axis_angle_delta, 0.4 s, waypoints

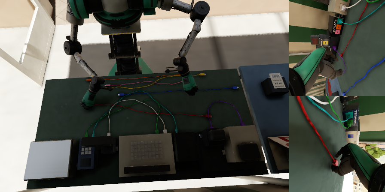R 543 -268 13, -6 -65 -76, 100 -9 0, 18, tips 15 23 124, 15 70 125, 6 43 74, -10 40 66, -21 39 60. L 537 446 117, 10 63 -77, -99 14 -1, 18, tips 15 -24 124, 15 -70 125, 7 -43 74, -10 -40 66, -21 -39 59. Base. Camera 947 126 1099, -37 1 -93, 7 100 -2

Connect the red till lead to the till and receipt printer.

right position: 0.0 0.0 -0.3; rotation: 0.65 0.65 0.39 0.1; gripper: 1.2; thumb: 0.0 0.4 0.0; index: 0.0 -0.4 0.0; middle: 0.0 0.0 0.0; ring: 0.0 0.0 0.0; little: 0.0 0.0 0.0
left gripper: 1.8; thumb: 0.0 0.1 0.0; index: 0.0 0.0 0.0; middle: 0.0 0.0 0.0; ring: 0.0 -0.1 -0.1; little: 0.0 0.0 0.0
base: 0.0 0.0 0.0
